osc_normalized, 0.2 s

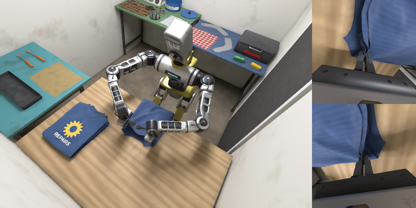R 482 -120 834, -16 0 -99, 99 4 -16, 4. L 479 82 835, -16 -1 -99, -99 -3 16, 5. Base. Camera 915 274 1841, -55 -25 -80, -51 86 8

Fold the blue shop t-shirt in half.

[0.014, -0.003, -0.057, -0.010, -0.058, 0.001, 0.90, 0.008, -0.006, -0.057, 0.005, -0.049, -0.001, 0.88, 0.000, 0.000, 0.000]
